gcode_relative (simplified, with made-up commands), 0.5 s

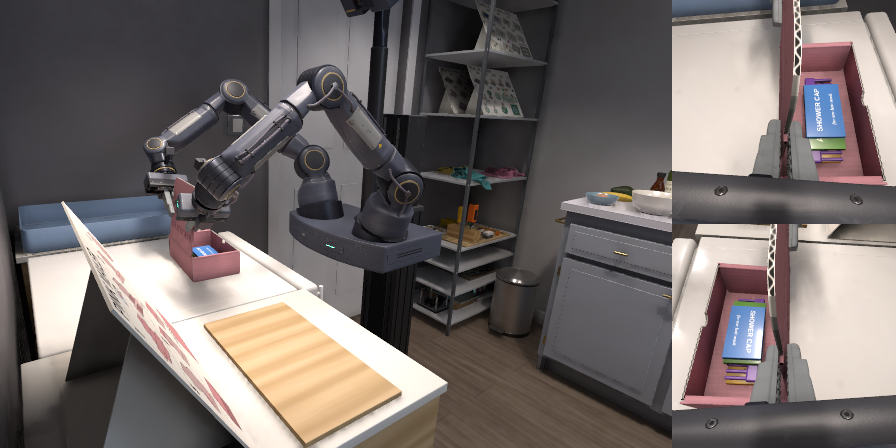R 543 -179 985, 9 76 -64, 99 0 14, 6. L 555 -20 985, -1 -77 -64, -98 13 -13, 6. Base. Camera 906 921 1271, -63 -73 -27, -77 64 5

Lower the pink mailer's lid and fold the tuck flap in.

T1 G91 G1 X-13.4 Y0.7 Z-3.4 A-0.8 B-10.9 C0.1 S0.0
T2 G91 G1 X-14.0 Y0.3 Z-3.4 A-0.7 B-10.8 C-0.2 S0.1
